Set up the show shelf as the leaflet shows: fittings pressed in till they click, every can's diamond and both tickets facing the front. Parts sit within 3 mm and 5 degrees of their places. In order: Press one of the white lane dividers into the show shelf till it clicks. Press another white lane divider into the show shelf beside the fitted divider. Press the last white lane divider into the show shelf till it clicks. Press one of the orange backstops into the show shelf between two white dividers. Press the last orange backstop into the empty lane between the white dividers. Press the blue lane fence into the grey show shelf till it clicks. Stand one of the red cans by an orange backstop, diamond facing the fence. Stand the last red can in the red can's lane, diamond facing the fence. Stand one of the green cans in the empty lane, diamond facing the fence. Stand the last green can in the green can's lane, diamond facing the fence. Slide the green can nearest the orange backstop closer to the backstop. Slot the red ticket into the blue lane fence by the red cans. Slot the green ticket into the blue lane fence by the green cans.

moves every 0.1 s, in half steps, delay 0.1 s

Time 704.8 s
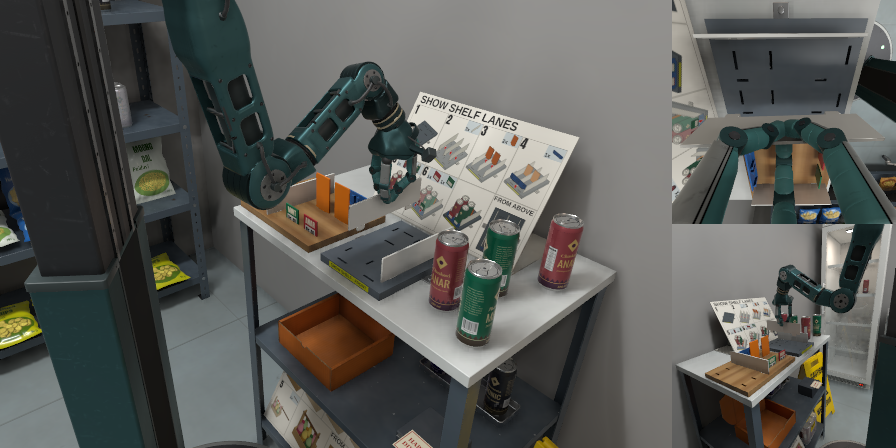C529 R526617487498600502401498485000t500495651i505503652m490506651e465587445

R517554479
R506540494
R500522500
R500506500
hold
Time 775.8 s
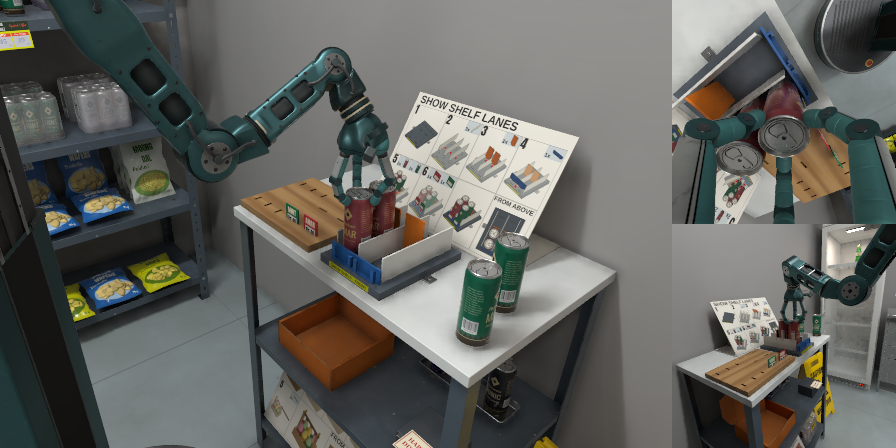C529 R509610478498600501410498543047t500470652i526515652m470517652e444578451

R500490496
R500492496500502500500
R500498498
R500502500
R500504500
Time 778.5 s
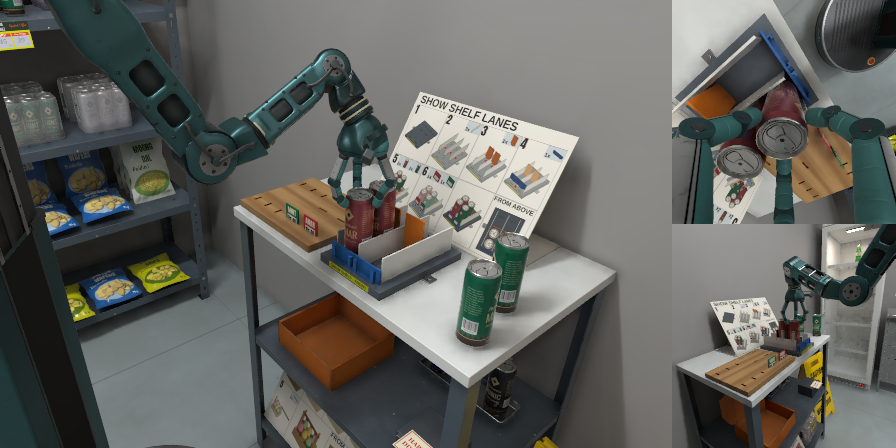C529 R509610478499600502411498545058t500463652i531518652m465520652e444578450

R500496500t500498500i504502501m498501500
R500484500t500496500i506503500m497502500
R500468500i505503500m498501500
R506454500500510500500
R514446497500520500500t500498500
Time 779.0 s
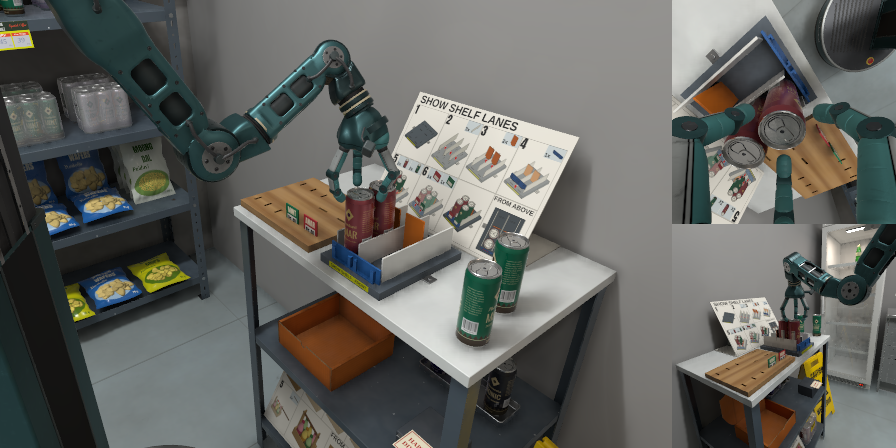C529 R509606477499600502411498546071t500456652i538522652m461522652e445577451

R534448492500530500500t500499500
R557460486500538500500
R583480480500556500500
R599498477502572496500
R595508476509582485500
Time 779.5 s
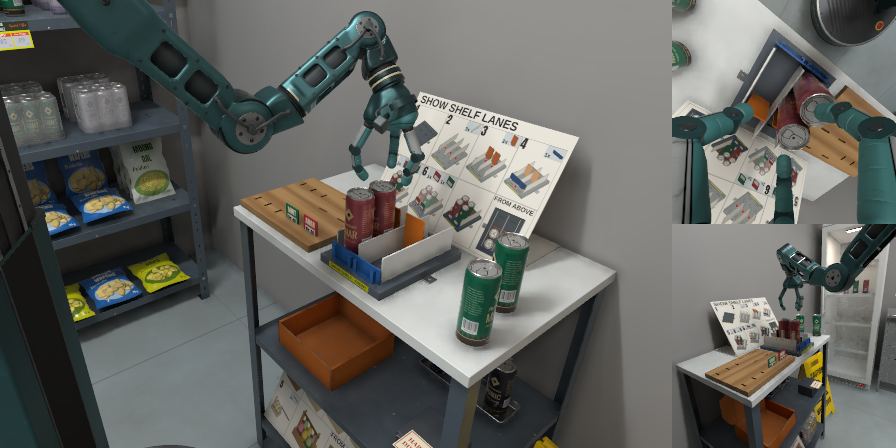C529 R525596474501600503436499577073t500455652i538522652m461522652e458567456

R581510479514584475500
R567510482522584468500
R557508484528582466500
R551508487532582472500
R549508489535584480500
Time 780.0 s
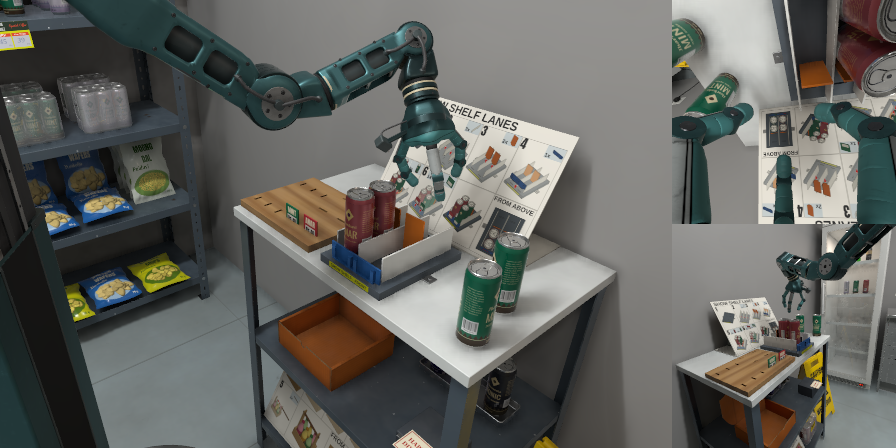C529 R545598469530595511509486599073t500455652i538522652m461522652e470556455

R547508489537584489500
R545506489538584495500
R539504485538584501500
R529504482540584505500
R518504475540584505500
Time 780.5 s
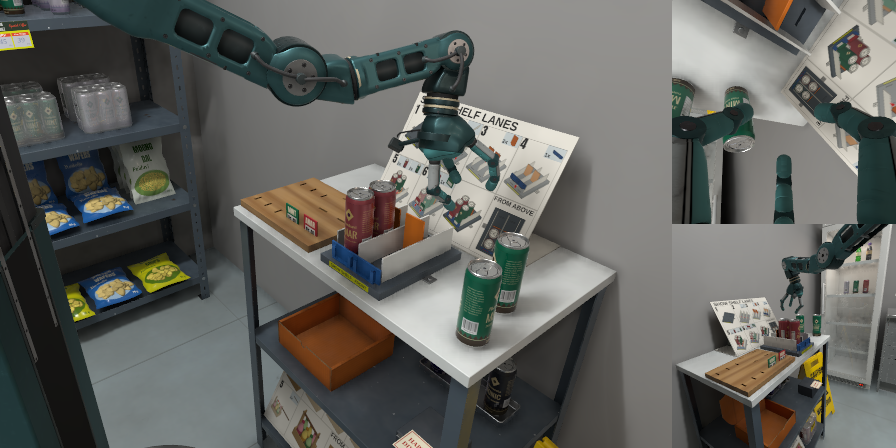C529 R558600466545589511573456553073t500455652i538522652m461522652e480545450

R510504469541584507500
R508504467543584507500
R508504469543582507500
R506504472543582507500
R506504474541582507500
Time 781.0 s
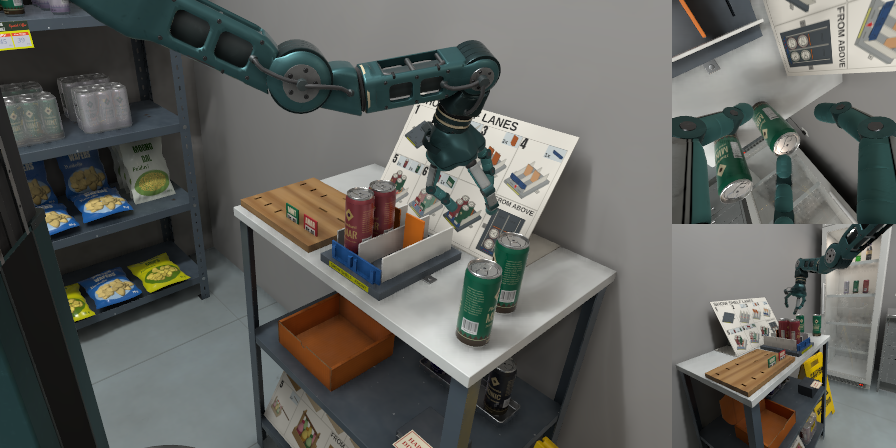C529 R561601458547588509585458468073t500455652i538522652m461522652e483544439

R506504474541582509500
R504504476541582511500
R505504478537582516500
R507502478533584520500
R507502478532584524500
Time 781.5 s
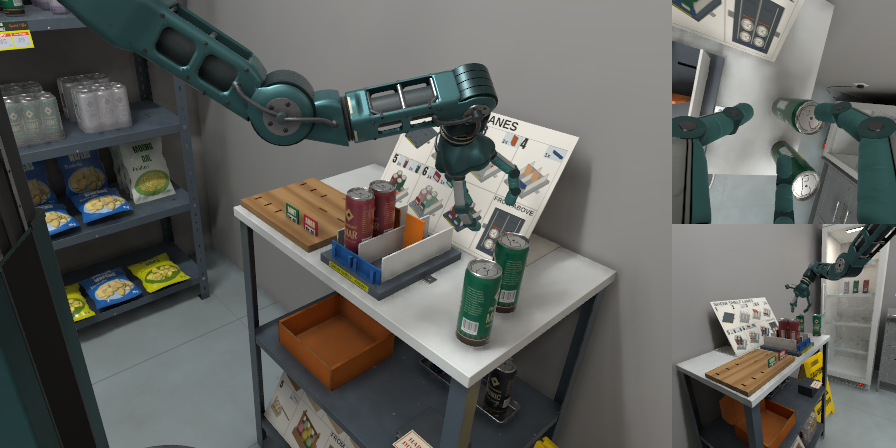C529 R562602451542591505534489407073t500455652i538522652m461522652e479553430

R507504480528584524500
R507504480524584524500
R507504480522584525500
R505502480517578521500
R505502484511570517500
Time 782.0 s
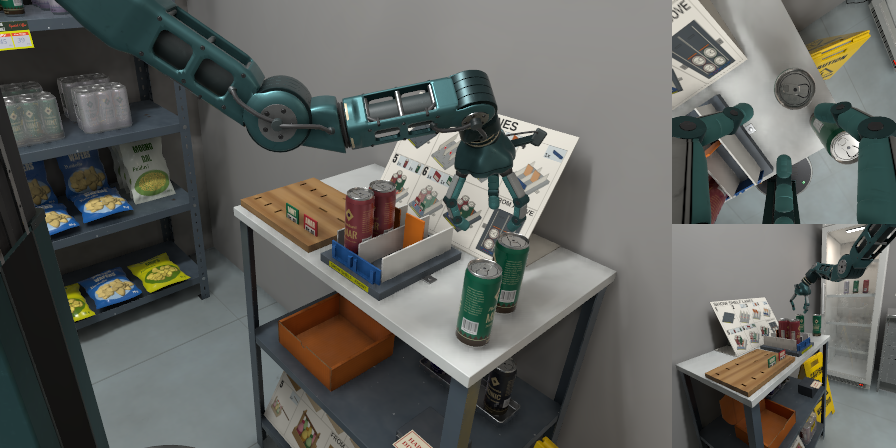C529 R563603446524597502463511408073t500455652i538522652m461522652e477555428

R503502488507556514500
R503500490505540510500
R502500496502522506500
hold
R500500500
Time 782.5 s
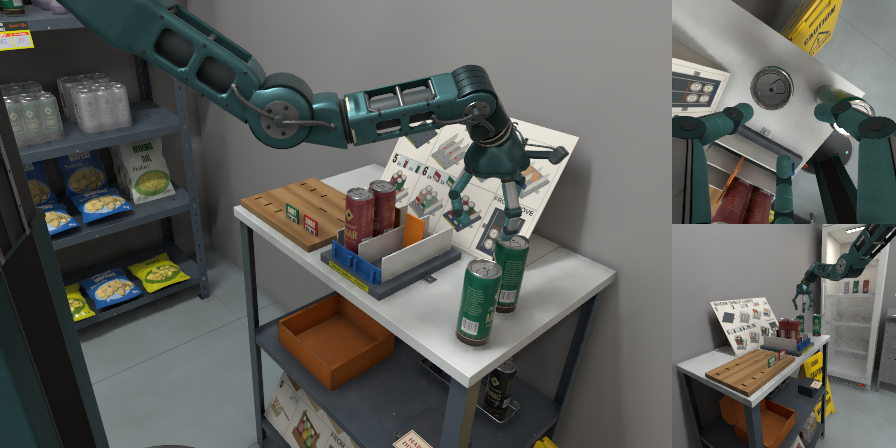C529 R564604442512599500424509435073t500455652i538522652m461522652e478554429

hold
B501500500
B509500500
B521500500
B529500500
B524500500
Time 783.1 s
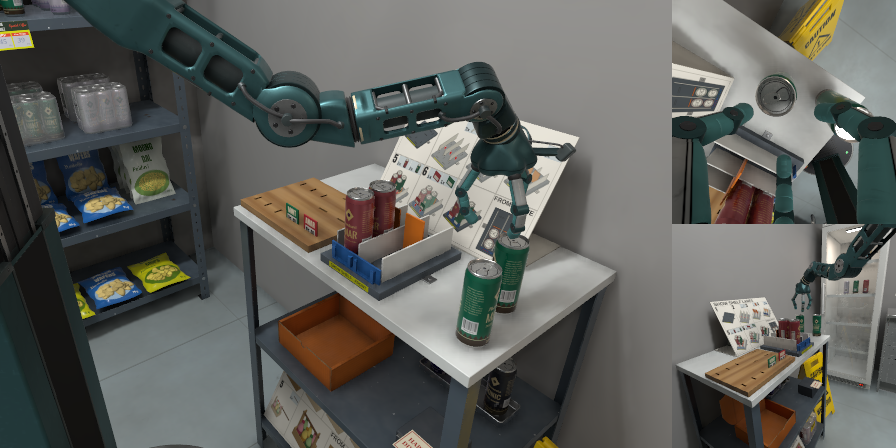C529 R569603443513599500424510435073t500455652i538522652m461522652e482554429

B512500500
hold
hold
hold
hold
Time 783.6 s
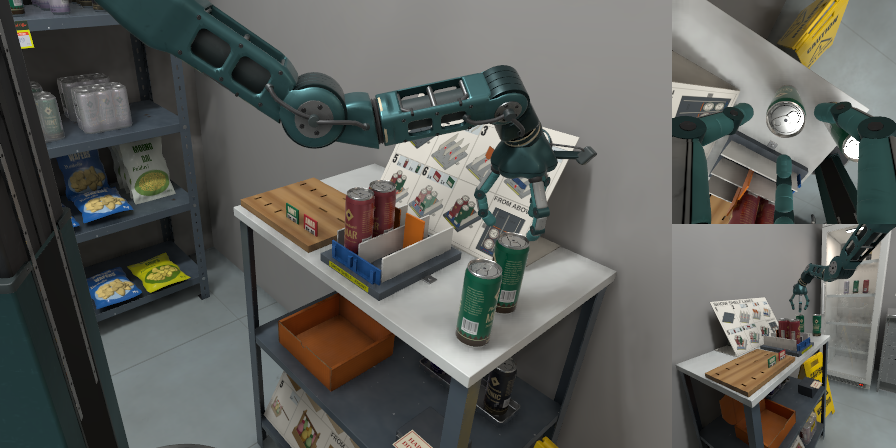C529 R574603443512599500424510435073t500455652i538522652m461522652e489554430

hold
hold
hold
hold
hold
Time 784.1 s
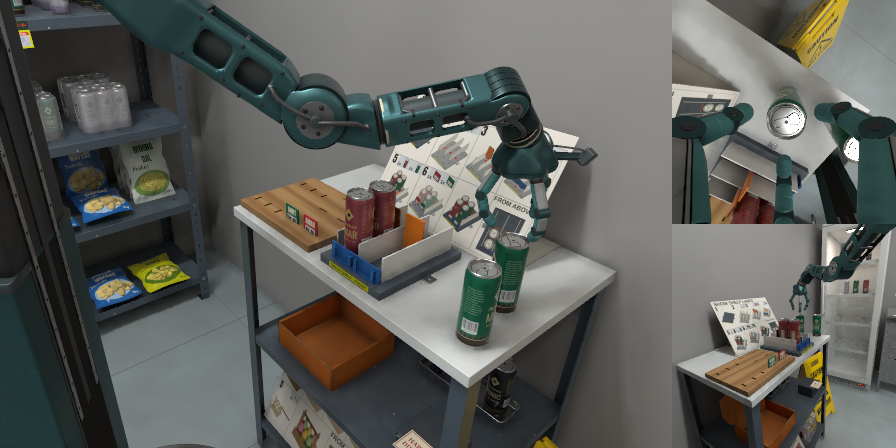C529 R576604443512599500424509435073t500455652i538522652m461522652e489554430

R492514501t500502500i498499500m502499500
R494534500t500505499i493496499m506496499
R498540500t500502500i498499500m502499500
R500536500500502500500t500506499i493496499m507496499
R498528500t500499501i502501501m499501501
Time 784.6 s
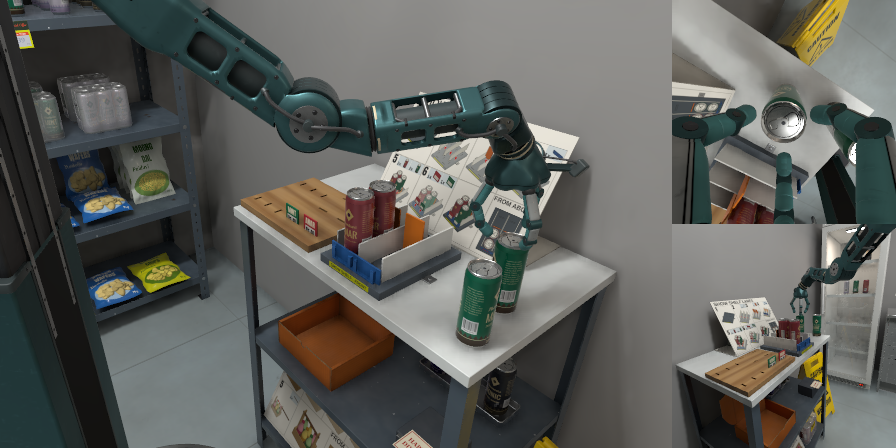C529 R574610443512599500424509435065t500459652i535520652m465520652e487556430

R496522500
R498512500
Rt500499500i502501500
hold
hold
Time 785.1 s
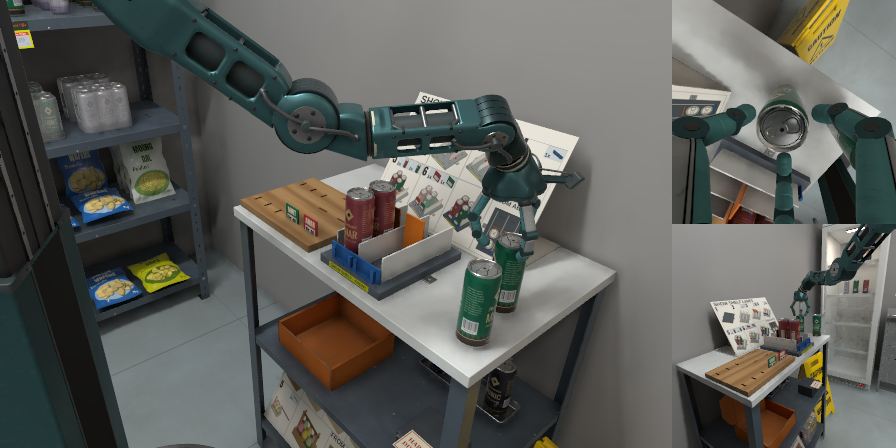C529 R573614443512599500424510436067t500458653i536521653m464521653e487556430

R500500500t500503500i497498500m503498500
Rt500505500i495497500m505497500
Rt500505500
Rt500505500i495497500m505497500
Rt500501500i495497500m505497500
